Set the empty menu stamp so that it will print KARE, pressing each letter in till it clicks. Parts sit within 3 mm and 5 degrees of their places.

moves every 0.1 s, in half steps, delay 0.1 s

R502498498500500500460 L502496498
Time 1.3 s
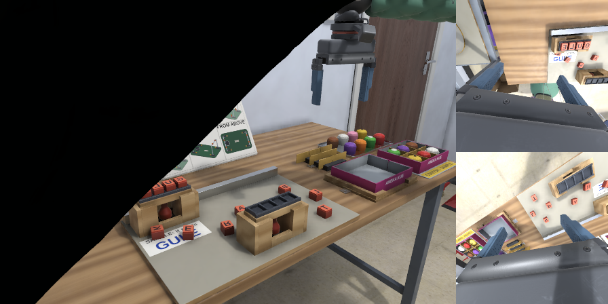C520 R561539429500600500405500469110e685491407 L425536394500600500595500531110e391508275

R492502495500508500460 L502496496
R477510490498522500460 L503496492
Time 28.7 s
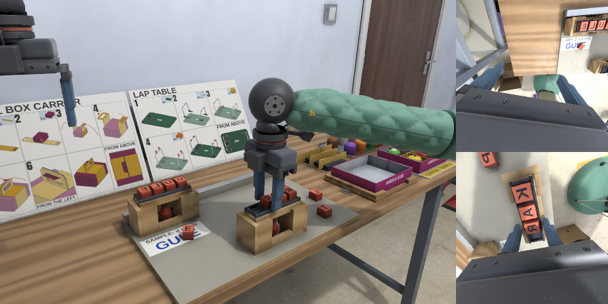C520 R520587404500600500557500418044e645552397 L422536372500600500595500531110e387503253

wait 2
R500490498
R496480498500496502500
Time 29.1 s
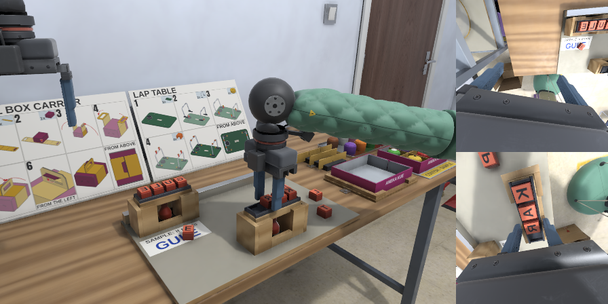C520 R520587404500600500557500418044e645552397 L422536372500600500595500531110e387503253

R482472499500486502500
R464472501500470500500
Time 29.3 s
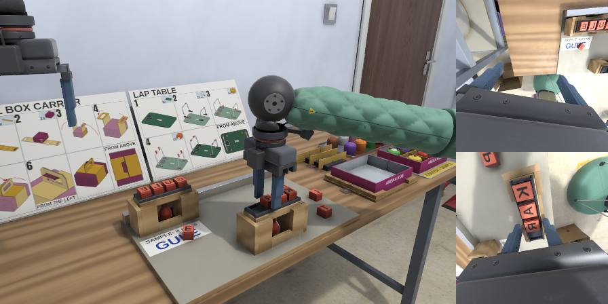C520 R519585404500600500558500419044e644551397 L422536372500600500595500531110e387503253

R448480500500444500500
R442490500500422500500
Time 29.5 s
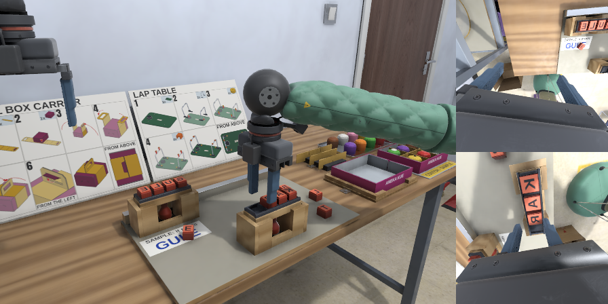C520 R515583404499600499566500425044e640549399 L422536372500600500595500531110e387503253

R442498500502410500500
R442502500502404500500
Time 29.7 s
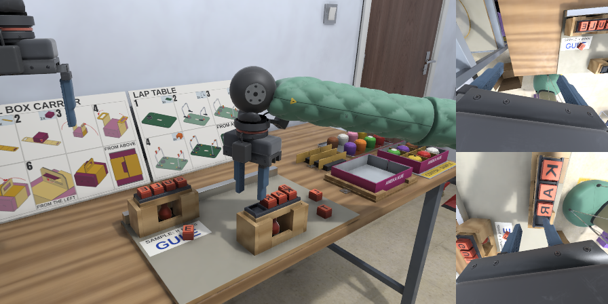C520 R509582404500600499584500446044e634545401 L422536372500600500595500531110e387503253

R444506502500404500500
R444510502500402500500
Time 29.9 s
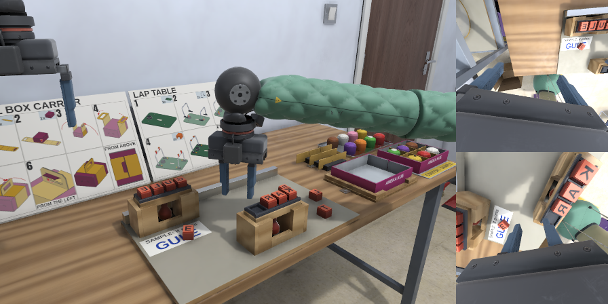C520 R502583404500600500598500479044e628540403 L422536372500600500595500531110e387503253

R446514500500402502500
R446518500500402502500
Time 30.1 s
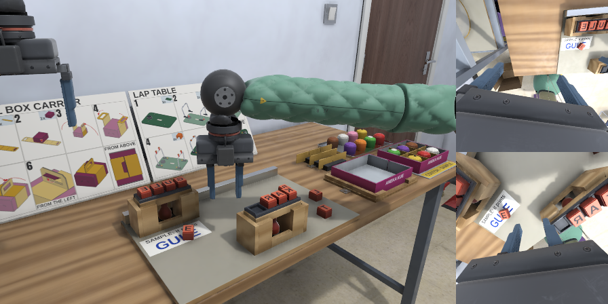C520 R496584405501600500599499516044e622536405 L422536372500600500595500531110e387503253

R446522500500402502500
R450526500500402502500
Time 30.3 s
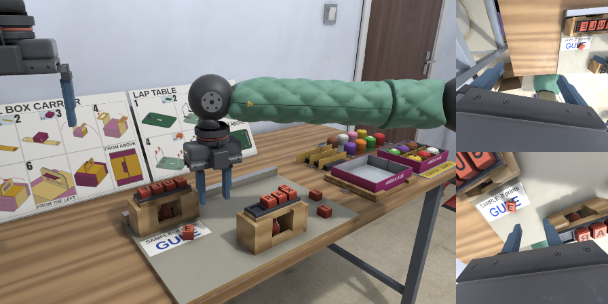C520 R490586405501600500587500550044e616532405 L422536372500600500595500531110e387503253

R454532501500402502500
R458536499500404502500
